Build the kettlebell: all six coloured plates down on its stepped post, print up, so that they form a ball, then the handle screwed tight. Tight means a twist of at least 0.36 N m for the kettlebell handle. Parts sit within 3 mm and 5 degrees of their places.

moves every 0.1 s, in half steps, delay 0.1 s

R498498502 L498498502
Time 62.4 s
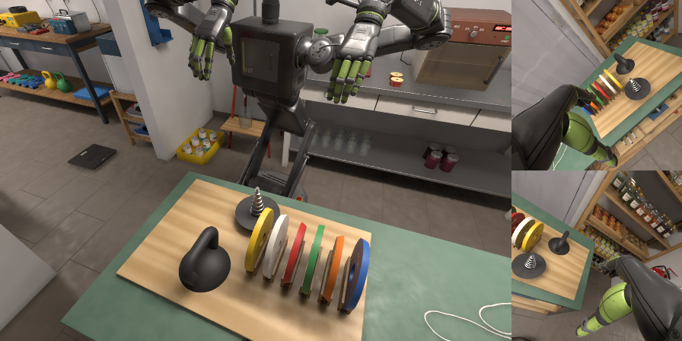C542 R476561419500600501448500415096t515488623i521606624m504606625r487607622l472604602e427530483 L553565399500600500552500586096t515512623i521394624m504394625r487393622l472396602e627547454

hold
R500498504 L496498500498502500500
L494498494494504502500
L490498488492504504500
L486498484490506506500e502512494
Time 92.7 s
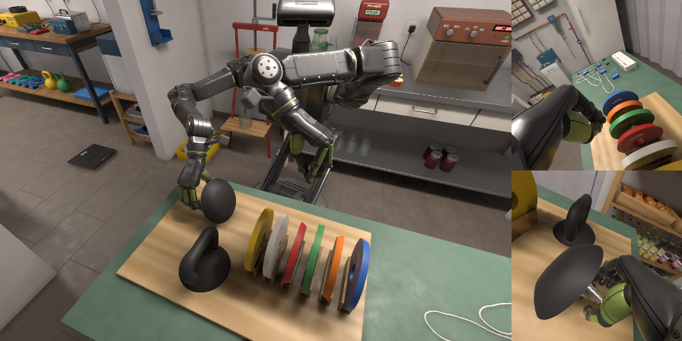C542 R460650381524597488454500411047t515516624i521578625m504577625r488578622l473581609e428612478 L529589344503596471407514535000t512456622i522451625m504448626r488449621l473447609e572553401

hold
hold
hold
Rt502512501i501493502m499492502
Rt502519500i502488499m499486496
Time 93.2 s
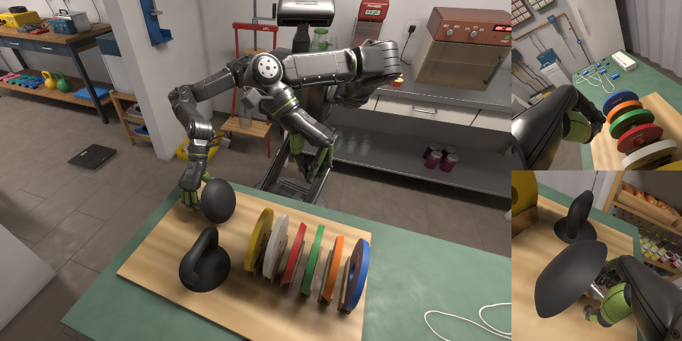C542 R461651381524596488454500411042t515519624i521577626m504576626r488578622l473581609e428613478 L529589344503596471407514535000t512456622i522451625m504448626r488449621l473447609e572553401

Rt503525496i501485497m500485495
Rt504527493i500485496m501486494
Rt504529490i499485495m501487493
Rt503530488m501487493 Li500501500
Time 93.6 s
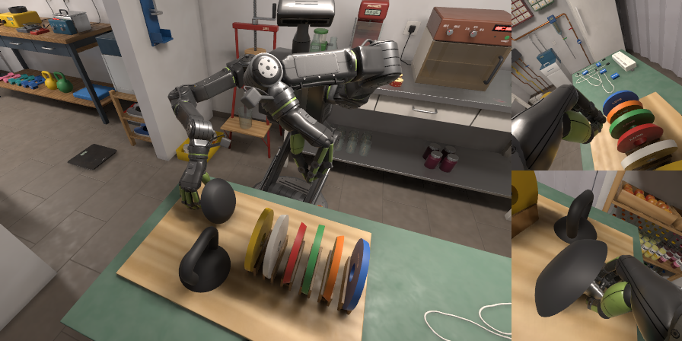C542 R461651381524597489454501411015t518533624i522564624m504563621r488578622l473581609e428613479 L529589344503596471407514535000t512456622i522451625m504448626r488449621l473447609e572553401

Rt502531488i499486495m501487493
Rt501531487i499486495m501487493
Rm500487493
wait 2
R504484500504500506500
R508472498506500514500
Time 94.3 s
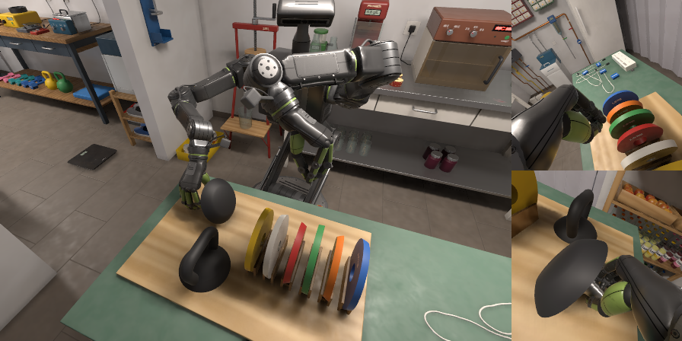C542 R461651381523597489454501411014t518534625i522563624m504562621r488578622l473581609e429612478 L529589344503596471407514535000t512456622i522451625m504448627r488449621l473447609e572553401

R514462494508500518500
R518460494510500520500
R516462496510500522500
R510460498510500522500
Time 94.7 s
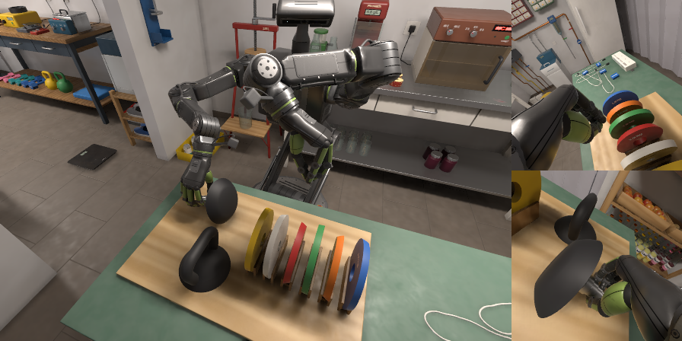C542 R463645379509599496454501411014t517534625i522563624m504562620r488578622l473581609e433605471 L529589344503596471407514535000t512456622i522451625m504448627r488449621l473447609e572553401

R498464502512500522500
R486468508510500522500
R472474514508502518500 L498496506
R466478518506504514500
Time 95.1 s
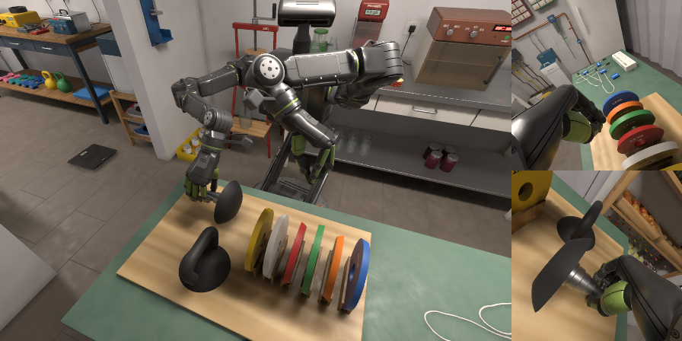C542 R464640379493600504456500410013t519534625i523563624m504562620r488578622l473581609e437598466 L530590344503596471407513535000t512456622i522451625m504448627r488449621l473447609e572553401

R468484518504502508500
R480492514502500504500
R492506506t502514492
R498506502
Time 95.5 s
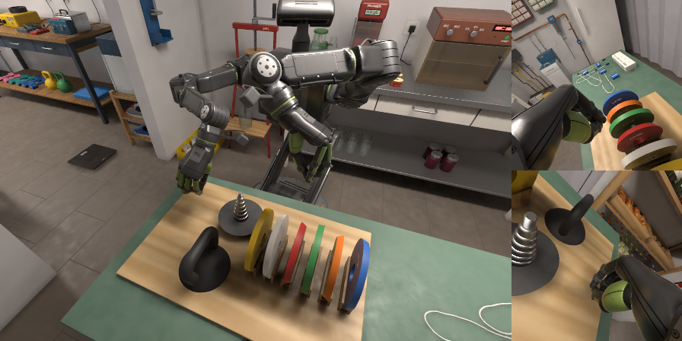C542 R457637382488599506455500411000t517551619i522559622m504551615r488578622l473581609e436597468 L529589345503596471407514535000t512456622i522451625m504448627r488449621l473447609e572553401

hold
hold
hold
Rt501509495i499495499m500499500
Rt499492503i501511504m500509505r500491497l500497500 Li499502499
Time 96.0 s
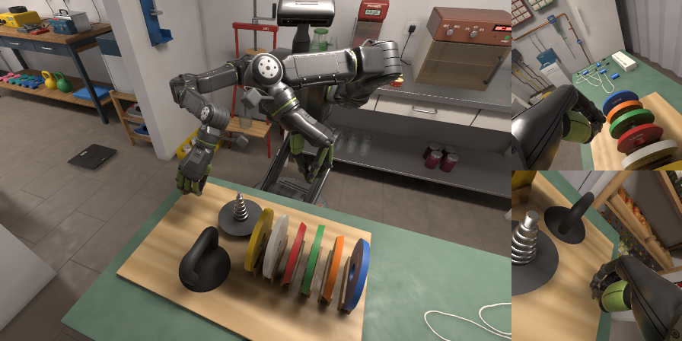C542 R457638382488599506455500411000t517551619i522559622m504551615r488578622l473581609e436597468 L529589344503596471407514535000t512456622i522451625m504448627r488449621l473447609e572553401

Rt498466508i502528506m500526510r501476485l503480496
Rt497445506i503541501m500537510r502464462l506464480
Rt499446500i500530498m502540504r502476455l506465459
Ri499518496m502530500r501490468l501481460 Lt501500500i500501500
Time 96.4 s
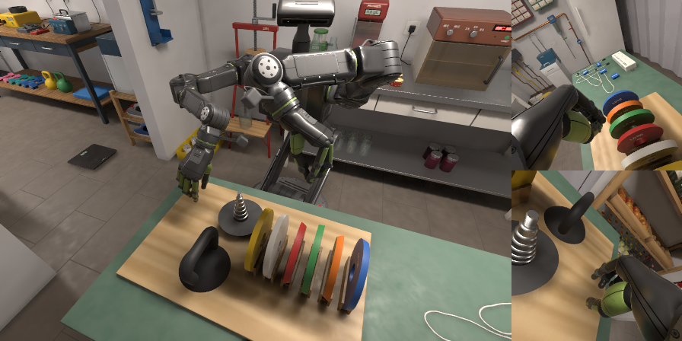C542 R457638382488599506454500411065t514509627i525595627m504583626r489544592l478549596e436597468 L530589344503596471407514535000t512456622i522451625m504448627r488449621l473447609e572553401

Rr501498486l501497474
Rt500497499r500499493
Rr500500495l501501496
R502496500498500498500t500513502i500491501m500491500
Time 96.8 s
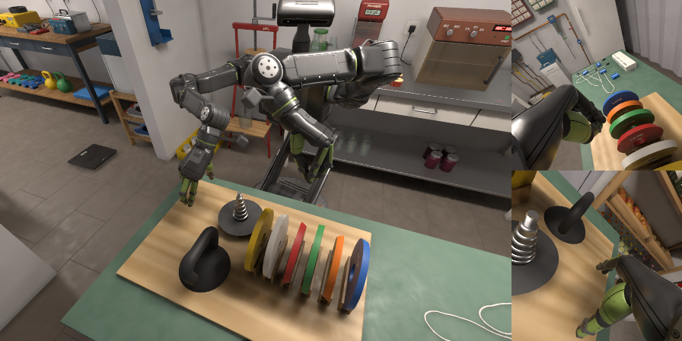C542 R457638382488599506454500411096t515488623i524605624m506606625r490540568l478539561e436597468 L530589344503596471407514535000t511457622i522451625m504448626r488449621l473447609e572553401

R510492496496496488500t500517502i500488501m500488500
R520488490492494478500t500514501i500488500m500488500
R526486484488492470500t500508500i500490500m500488500
R532484482486490466500t500505500i500497500m500495500r500500499
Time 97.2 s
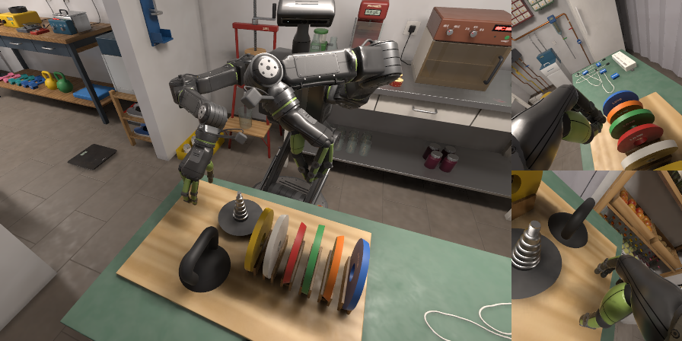C542 R461637380499600502457501410073t515504625i524591625m506593625r490540566l479539559e434599469 L530589344503596471407514535000t511457622i522451625m504448626r488449621l473447609e572553401

R534484480486488462500t500501500i500499500r500501500
R534484480486488462500t500507500i500497500m500497500r500500499
R532484480484490462500t500499500i500499500m500499500r500500501
R532486480484490462500t500505500i500497500m500496500r500500499
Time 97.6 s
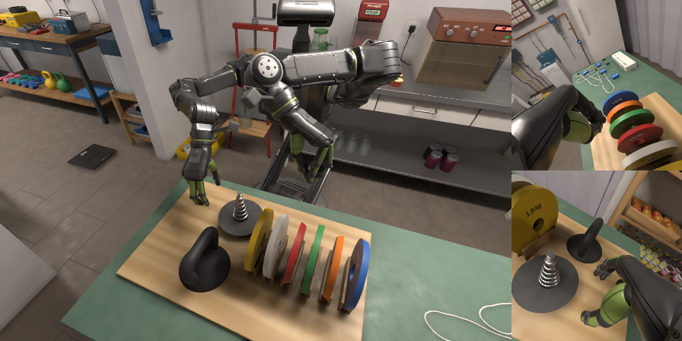C542 R469634375527596493466503406063t515510625i524587626m506588625r490540566l479539559e433604470 L529589344503596471407514535000t511457622i522451625m504448626r488449621l473447609e572553401

R534486480484490462500t500497500i500499500m500499500r500500501
R534486482486490464500r500500501
R528488484488492470500r500500501
R520492488492494478500r500500499
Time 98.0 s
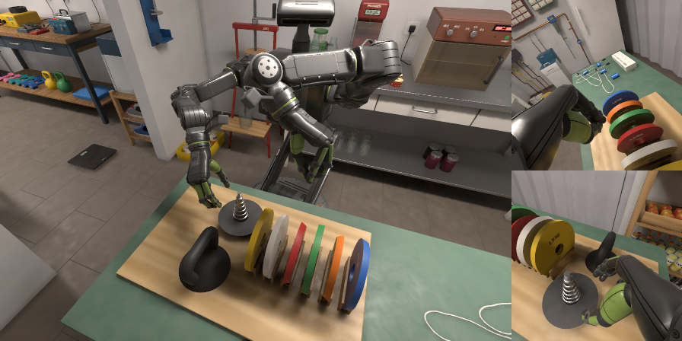C542 R477631370552584486473501404063t515508625i524586626m506586625r490540567l479539559e434611471 L529589344503596471407514535000t511457622i522451625m504448626r488449621l473447609e572553401

R510494496496496488500r500500499
hold
hold
hold
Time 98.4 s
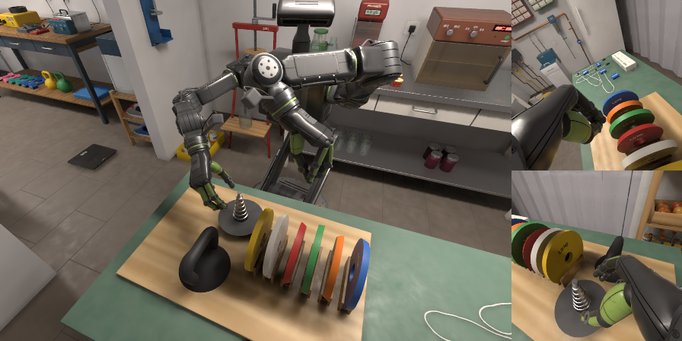C542 R479630369559580485475500403064t515507625i524586626m506586625r490540566l479539559e435613470 L529589344503596471407514535000t511457622i522451625m504448626r488449621l473447609e572553401

R510510500
R518522498
R522528496
R522528496
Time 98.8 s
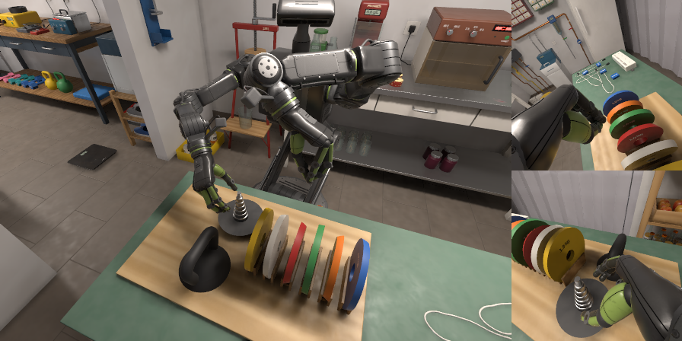C542 R482634368559580486476501403064t515507625i524586626m506586625r490540566l479539559e436615470 L529589344503596471407514535000t511457622i522451625m504448626r488449621l473447609e572553401

R522528496
R522528496
R524530496
R522528496
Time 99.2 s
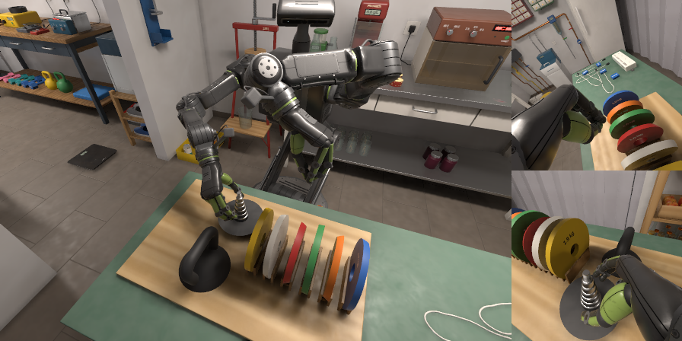C542 R487641367559580486476501403064t515507625i524586626m506586625r490540566l479539559e438618468 L529589344503596471407514535000t511457622i522451625m504448626r488449621l473447609e572553401

R518524496
R516518498
R510508500
R504500502
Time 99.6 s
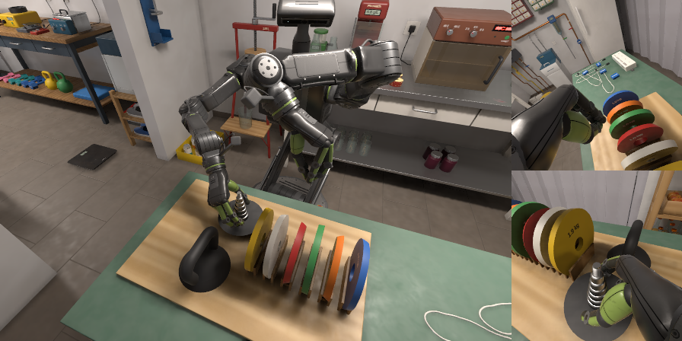C542 R491645366559580486476501403064t515507625i524586626m506586625r490540566l479539559e440620467 L530589344503596471407514535000t511457622i522451625m504448626r488449621l473447609e572553401

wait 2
Rt500503500i500496500m500495500
R500498502
Ri500496500m500495500
Rt500503500i500495500m500495500
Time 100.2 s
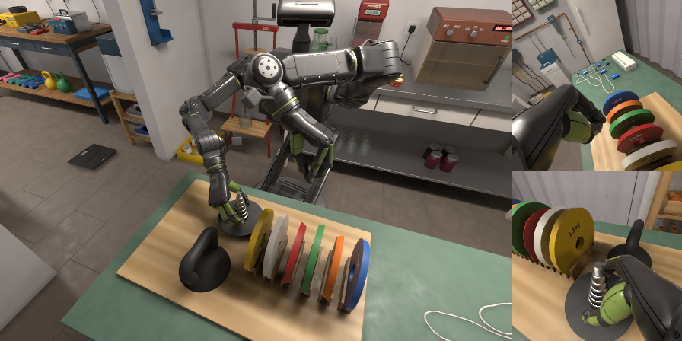C542 R491645366559580486475500403058t515509625i523583626m506582625r490540566l479539559e440620467 L530589344503596471407514535000t511457622i522451625m504448626r488449621l473447609e572553401

Ri500495500m500495500
Rt500503500i500495500m500495500
Rt500504500i500495500m500495500
Ri500495500m500495500
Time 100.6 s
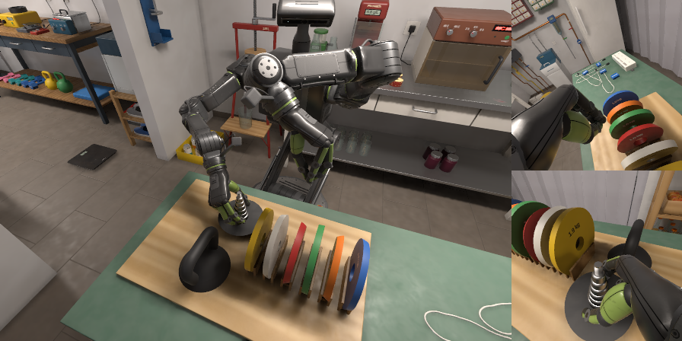C542 R491645366559580486475500403049t515513625i523577626m506576625r490540566l479539559e440620467 L530589344503596471407514535000t511457622i522451625m504448626r488449621l473447609e572553401

Rt500504500i500494500m500500499
Rt500505500i500494500m500501500
R500498504t500506500i500494500
Rt500506500i500494500
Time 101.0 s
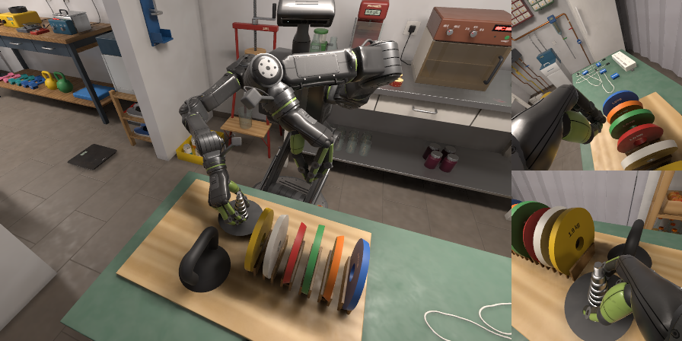C542 R491645366559580486476500403040t515518625i523569626m506576626r490540566l479539559e440620467 L530589344503596471407514535000t511457622i522451625m504448626r488449621l473447609e572553401

Rt500506500i500494500
Rt500506500i500499500
Rt500506499
Rt500508498i499494498m500495499
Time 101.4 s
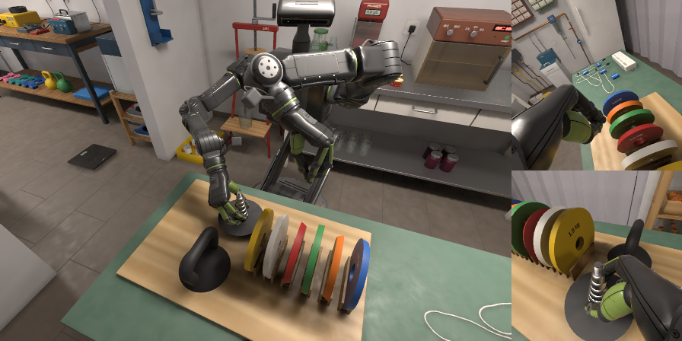C542 R491645366559580486476501403032t515525625i524566626m506577626r490540566l479539559e440620467 L530589344503596471407514535000t511457622i522451625m504448626r488449621l473447609e572553401

Rt501522493i498486495m500488496r500500498l500500498
Rt503533487i497480493m499482494r500500497
R494496504t504536485i497480493m499481494r500500497l501500497
R484496508r500500497
R470496514t503534486m500481494r500500497l501501498
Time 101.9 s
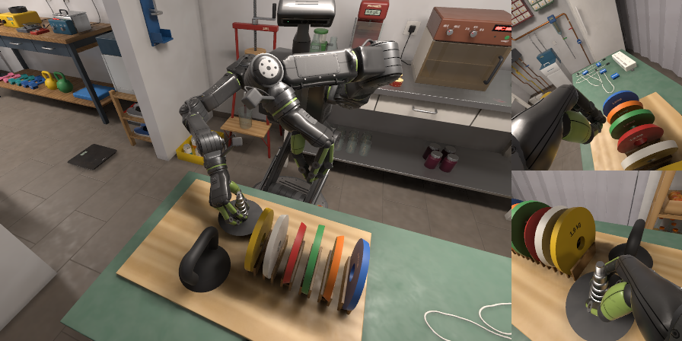C542 R491645366559580486476500403025t516528624i523562625m506575625r490540563l479539557e440620467 L530589344503596471407513535000t511457622i522451625m504448626r488449621l473447609e572553401

R456496518i498481493r500500497l500500498
R446496522500504500500r500500497l500500498
R444496522
R448496522m499480493r500501497l500501498
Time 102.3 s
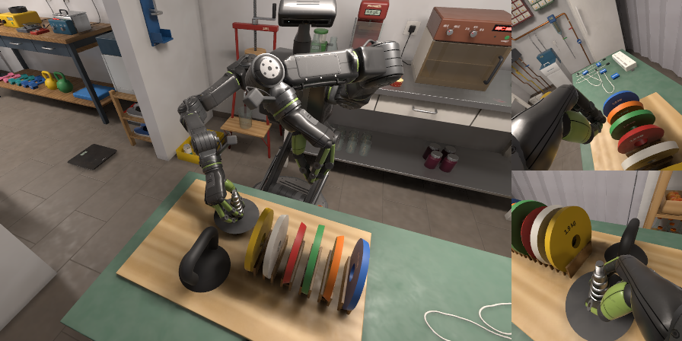C542 R485645369559579485475500403024t517529624i525561625m507575625r490540559l479540554e436621472 L530589344503596471407514535000t511457622i522451625m504448626r488449621l473447609e572553401

R450496522
R450496522
R450496522i496485494r499501499l500501499
R448496522t502534485i496484494m499477492
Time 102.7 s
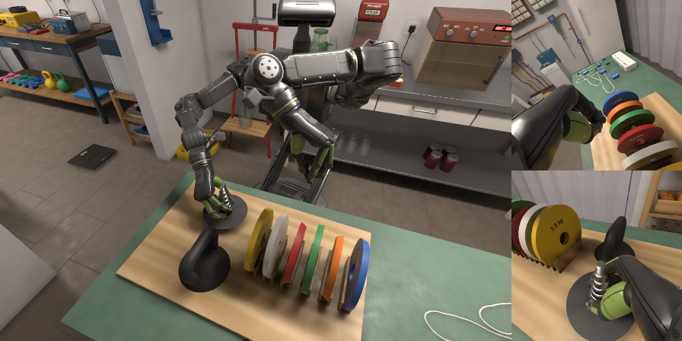C542 R477645372559579485476500403022t516530624i525558624m506575625r490541557l479541552e432621477 L530589344503596471407513535000t511457622i522451625m504448626r488449621l473447609e572553401

R448496520
R448496522i495484494r500502499l500500499
R448496522
R448496522
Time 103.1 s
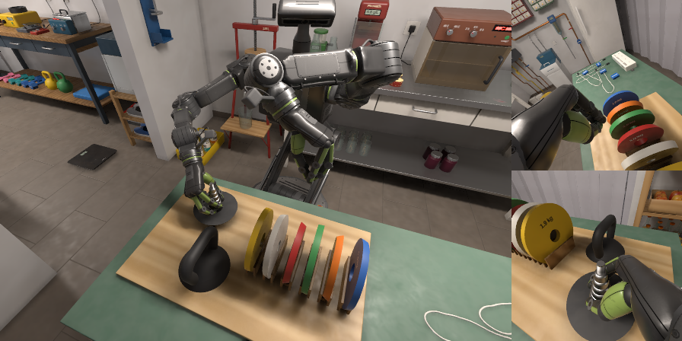C542 R469645376559579485476500403021t516530624i525558625m505574625r490542556l478542551e429621481 L530589344503596471407513535000t511457622i522451625m504448626r488449621l473447609e572553401

R450498522
R454498520
R458498514t498527487m500479492
R468498510t500526487i498489495m500483493
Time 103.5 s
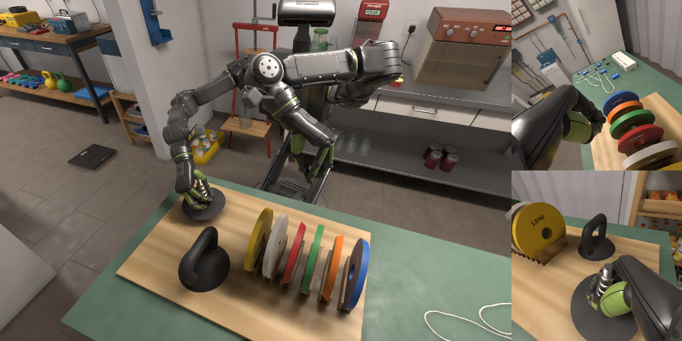C542 R462645379559579485475500403004t520540621i522550622m506568624r490543556l478541551e427621485 L530589344503596471407513535000t511457622i522451625m504448626r488449621l473447609e572553401

Rm499484494
Rt501527486
Rt501527486i499488495m499484494
hold
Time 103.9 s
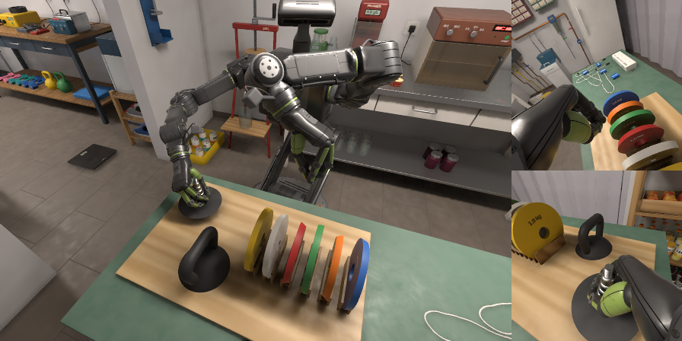C542 R461645380559579485476500403003t519540621i520550623m507567624r490543556l478541551e427621485 L530589344503596471407513535000t511457622i522451625m504448626r488449621l473447609e572553401

R484500504t501528486i500487494 Lt501501501i500499501
Ri500486493 Lt500513504i502485504m500494501r500504497l500501500
Lt498528504i502464504m500479503r502514483l505509493
Rt502529485i496488495m497485494 Lt501542502i502453500m501460502r503516462l509518475
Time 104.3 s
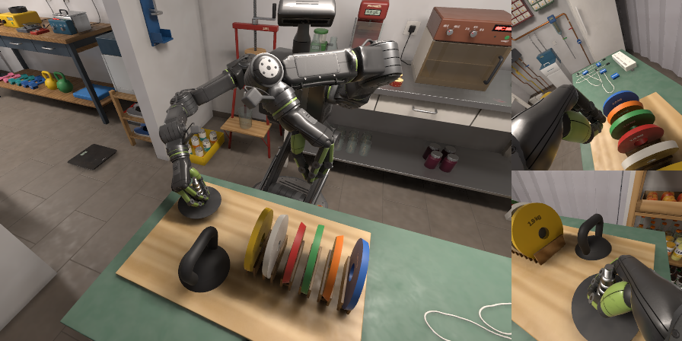C542 R461645380559579484475499403001t519540622i525548623m508565624r490543556l478541551e426621486 L530589344503596471407514535006t512464625i523442628m504445627r488452619l473448609e572553401

Rt502530485i494490496 Lt503537499i500466497m503454498r502506455l506514460
Lt503526496r500495468l500502462
Ri495488494m499484493 Lt501515497i500489497m502486497r499494486l498496479
Rt502530484 Lm500496498r499498496l499497493
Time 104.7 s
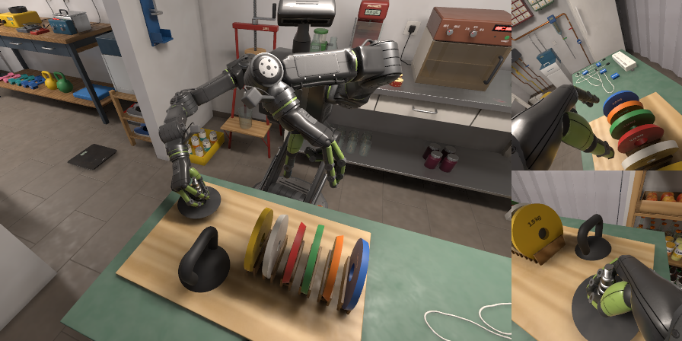C542 R461645380560579484475499403001t519541622i526548624m507565625r490543556l478541551e426621486 L530589344503596471407514535093t514507624i524402627m506396627r491461569l479462564e572553401

Ri494490494m498483493 Lt501504499i500494498r500500498l500499498
R500498502500500500500
Ri494489494 Lr500500499l500500499
Rt503530484i495487494 Lt501500500
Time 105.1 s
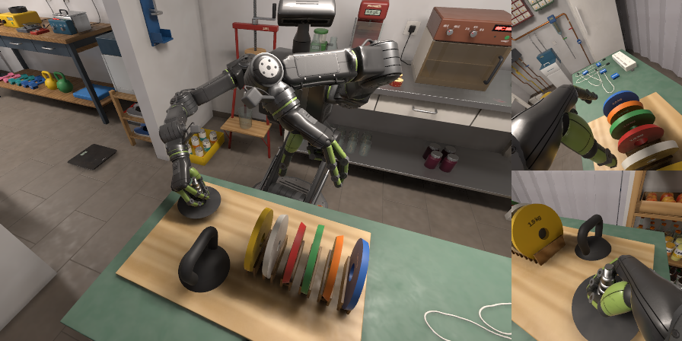C542 R461645380560578483475498403001t519541622i524549623m506564625r490544556l478541551e426622486 L529589344503596471407514535096t514513623i524396625m506394625r490460566l479461560e571553401

Rm499484493
R502498502500500500500i497485493
hold
Rt503529484i496486493
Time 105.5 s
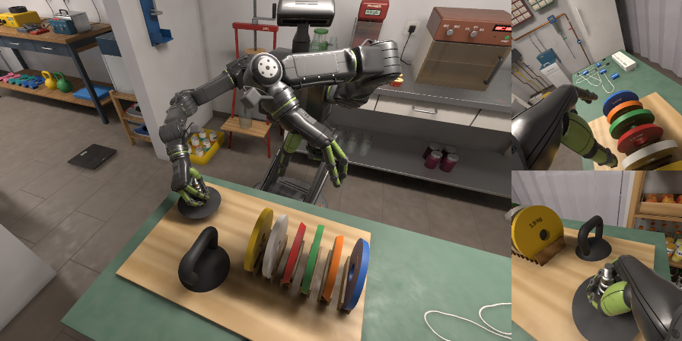C542 R461645380560578482475497403001t518541622i523549624m507564625r490544556l478542551e426622487 L529589344503596471407514535096t515513623i524396625m506394625r490460566l478461560e572553401

Rt504530483
Rt504529483
R498500502504500502500t502514493i501492496m499493497 Lt500482501i500512500m500512500
R490502502508502504500t499497499i501502500m500501500
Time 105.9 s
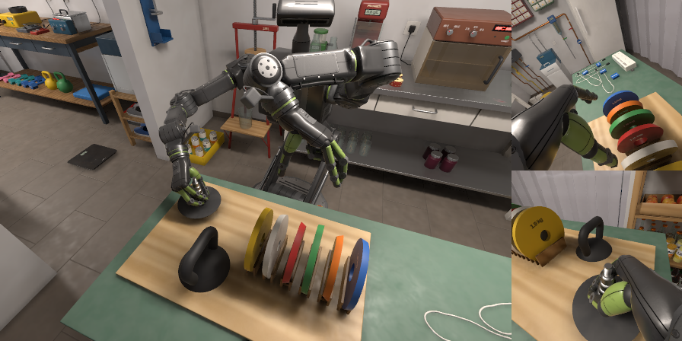C542 R461645380561578483476497403001t518541622i521550624m507563624r490544555l478542551e426622486 L529589344503596471407514535094t515508624i524399626m506397625r490460566l478461560e572553401

R488504502t499495500i500505501m500502500 Lt500485501i500511500m500512500e496494504
R488504502506502504500t499494500i499507501m500504500 Lt500486500i500511500m500512500
Rt498488501i499517501m500510500r500499502l500499501 Lt500486500i500512500m500512500
Rt496474502i501527501m499521500r500497503l501498505 Lt500488500i500511500m500512500
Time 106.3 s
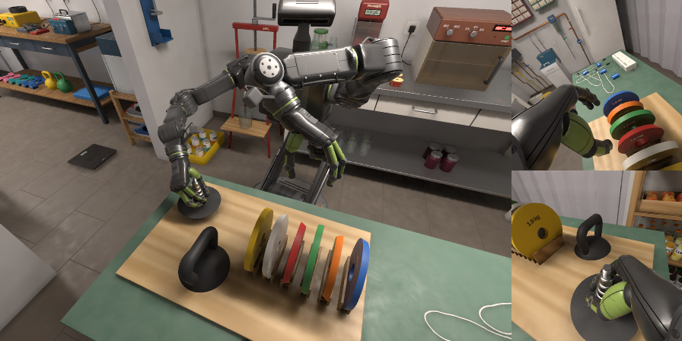C542 R460645380559579485475500403018t519532622i521559625m507571625r490543556l478541551e426621485 L530589344503596471407514535055t515486624i524417626m506415625r490460566l478461560e572552401

Rt496468501m499527499r500498506l501499504 Lt500490500i500512500m500512500
Rt497479501i502517500m499515500r500499504 Lt500492500i500512500m500512500
Rt499495500i502508500m500499500l500499504 L504498502t500492500i500512500m500512500
Rm500492500r500500502l500499504 Lt500498500i500506500m500505500
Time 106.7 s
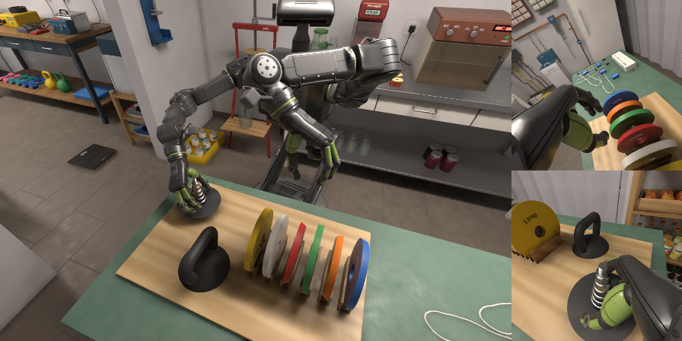C542 R459645380559579485475500403069t514504624i523585626m506591625r490541562l478540556e426621486 L529589345503596471407514535029t515475624i524432626m506430625r490460566l478461560e572552401

Rt500504500m500494500r500500502 Lt500498500i500504500m500505500
Ri500499499r500500502l501500502 Lt500497500
Rr500500502 Lt500493499i499505499m500504499r500500499l501500499
Rr500500502 Lt500498500i500501500m500501500r500499500
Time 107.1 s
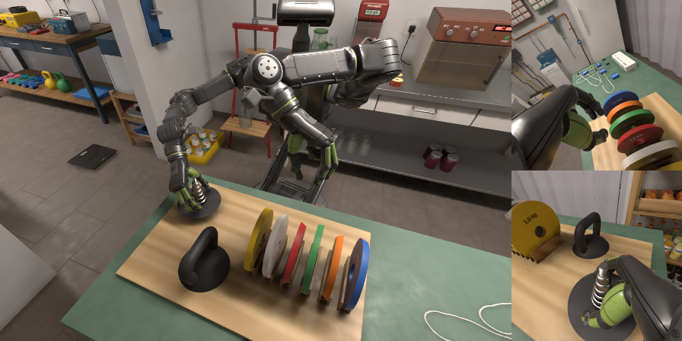C542 R459645380559580485475501403063t514508624i523585625m506585625r490541564l479539559e426621486 L529589344503596471407514535020t515471624i523437625m506435625r490460566l479461560e572552401

R496490502 Lt501493498i500504499m500504499r500500499
R488478506 Lt500501500i500498500m500500501r500500501e494496506
R476464508 Li500498500
R468454512 Ll500500501
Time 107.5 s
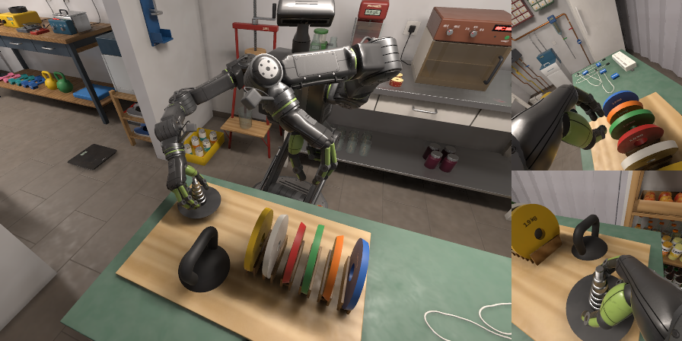C542 R456642381559579485475501403062t515508624i523585625m506585625r490541565l479539560e425619486 L529589344503596471407514535017t515469624i523437625m506436626r490460566l479461559e571551402

R464446512 Lm500499500
R464446512
R466446512
R468446514
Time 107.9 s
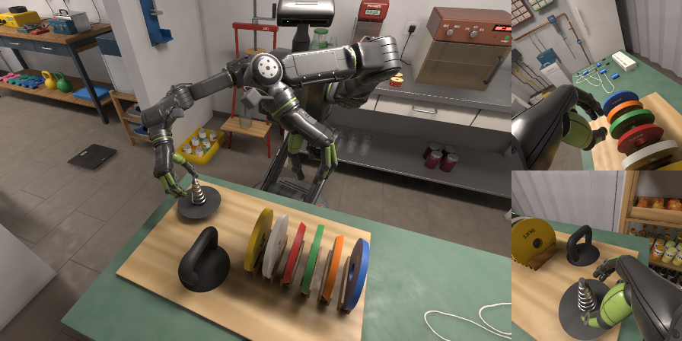C542 R448630383559579485475500403062t515508624i523585625m506585625r490541565l479539560e423613487 L529589344503596471407514535019t515470624i523436625m506436626r490460567l479461560e571551402

R482446520498500498500
R506450532498502496500
R538454544498502492500
R566462552498502488500
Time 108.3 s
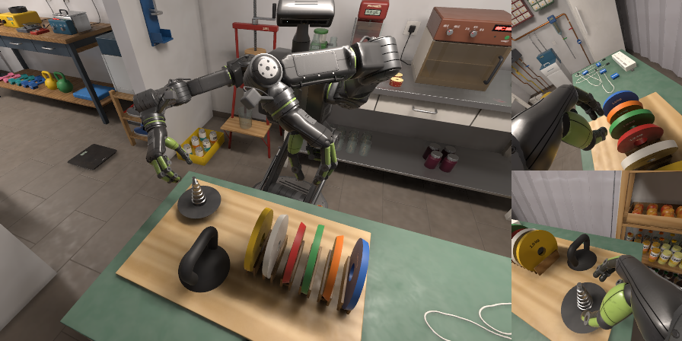C542 R449620389561577483474500403063t515508624i523585625m506585625r490541565l479539560e420610492 L529589344503596471407514535020t515470624i523436625m506436626r490460567l479461560e571551402

R584470556496502488500
R590476558496502488500
R594480552496502486500 L500504494
R598484544496502484500 L496516484
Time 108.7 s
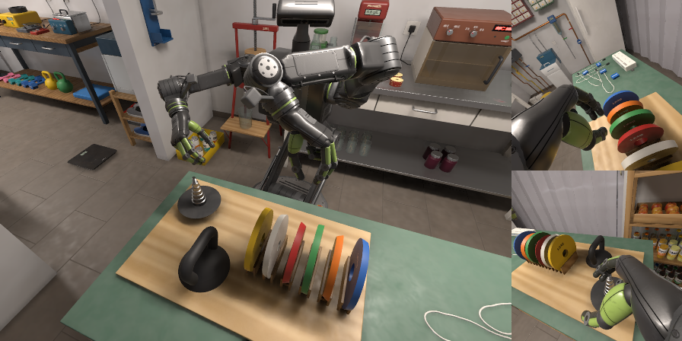C542 R468614401568571480472499404062t515508624i523585625m506585625r490541565l479539560e418611500 L529590344503596471407514535020t515470624i523436625m506436626r490460567l479461560e571551402

R602494526496502482500 L494528474
R602508500496502480500 L492534468500498500500
R590522468494502478500 L492536468
R572534440494502480500 L492538470
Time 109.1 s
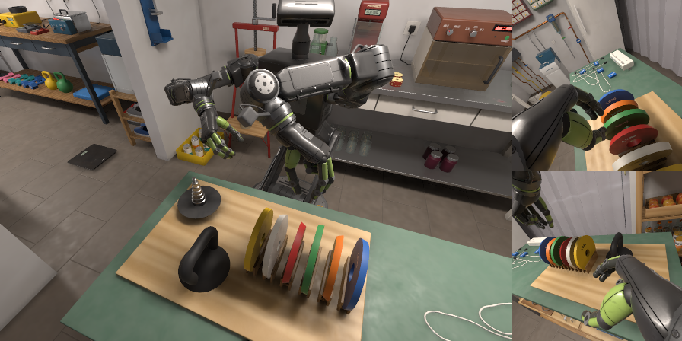C542 R489615401577559476470500405062t515508624i523585625m506585625r490541565l479539560e420617495 L527597337504596471407514534020t515470624i523436625m506436626r490460567l479461560e567556400

R554540426496502482500 L494542476
R542540424496504486500 L496544484
R530534436496504490500 L498542490
R520524456496502492500 L500536494
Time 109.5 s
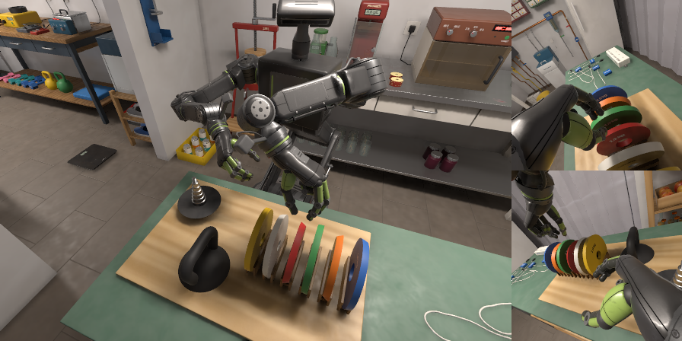C542 R499624385582550473468501405062t515508624i523585625m506585625r490541565l479539560e429625483 L526607333504596471407514534020t515470624i523436625m506436626r490460567l479461560e565562397

R510512476 L500524498
R504504492 L500508502
R500498500500502500500
hold
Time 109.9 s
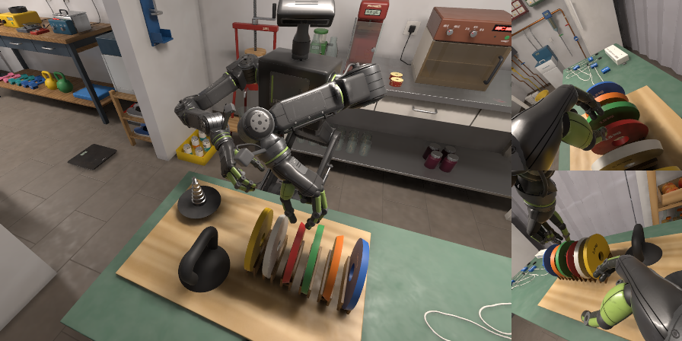C542 R501625382583548472468501405062t515508624i523585625m506585625r490541565l479539560e431626481 L526610332504596471407514534020t515470624i523436625m506436626r490460567l479461560e565563396

hold
hold
R502498502e498494500
Re488474502
Re482456502
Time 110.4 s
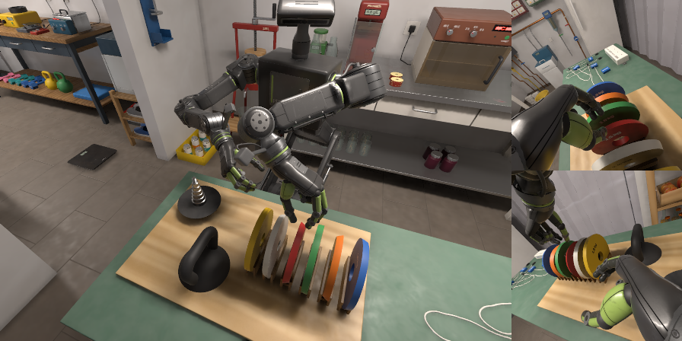C542 R501625382583548472467501405062t515508624i523585625m506585625r490541565l479539560e430624481 L526610332504596471407514534020t515470624i523436625m506436626r490460567l479461560e565563396

Re480450504
Re484446500
Re486444500
Re488448502 L502498502
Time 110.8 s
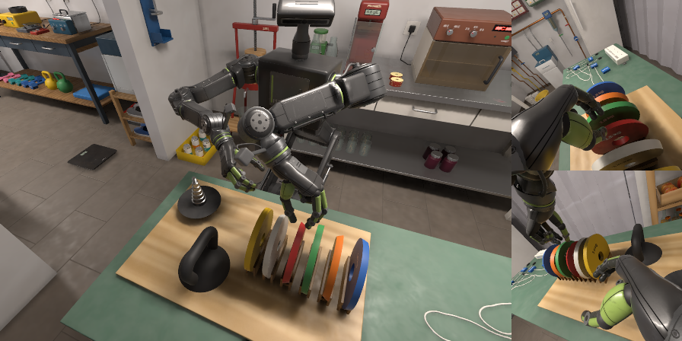C542 R501625382583548472467501406062t515508624i523585625m506585625r490541565l479539560e426613482 L526610332504596471407514534020t515470624i523436625m506436626r490460567l479461560e565563396

hold
hold
hold
L502514498m500501499
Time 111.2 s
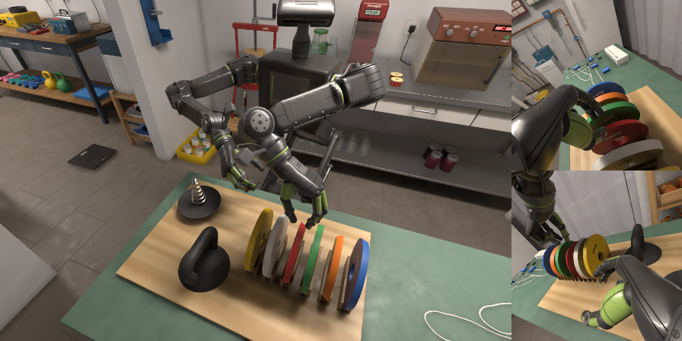C542 R500625382583548472467501406062t515508624i523585625m506585625r490541565l479539560e426609482 L526610332504596471407514534020t515470624i523436625m506436626r490460567l479461560e565563396

L502532492t500495500i500502500m500503499r500500499l500500499
L502546488t500501500i500499500m501500500
L500550488t500495499i500502499m500502499
L500544492t500502500i501500500m500499500
